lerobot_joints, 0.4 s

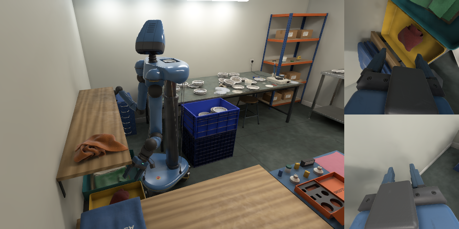R joints 46 4 130 14 -76 -1, 467 -539 946, 75 -44 -50, -57 -81 -15, 44. L joints 69 18 105 32 -92 -129, 378 668 863, 65 21 -73, -69 -25 -68, 82. Torso joints 555. Base. Camera 430 1545 1676, -31 -85 -44, -94 35 -2
{"right_j1.pos": 45.8, "right_j2.pos": 4.2, "right_j3.pos": 130.5, "right_j4.pos": 13.8, "right_j5.pos": -75.9, "right_j6.pos": -1.2, "right_grip.pos": 46, "left_j1.pos": 69.3, "left_j2.pos": 18.2, "left_j3.pos": 104.6, "left_j4.pos": 32.3, "left_j5.pos": -92.5, "left_j6.pos": -129.3, "left_grip.pos": 87, "t1.pos": 555.2, "forward.pos": 0.0, "left.pos": 0.0, "turn_left.pos": 0.0}

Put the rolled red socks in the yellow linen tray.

{"right_j1.pos": 45.8, "right_j2.pos": 4.3, "right_j3.pos": 130.5, "right_j4.pos": 13.8, "right_j5.pos": -75.9, "right_j6.pos": -1.2, "right_grip.pos": 46, "left_j1.pos": 71.9, "left_j2.pos": 14.7, "left_j3.pos": 112.4, "left_j4.pos": 31.9, "left_j5.pos": -95.2, "left_j6.pos": -121.9, "left_grip.pos": 94, "t1.pos": 555.2, "forward.pos": 0.1, "left.pos": 0.1, "turn_left.pos": 0.0}
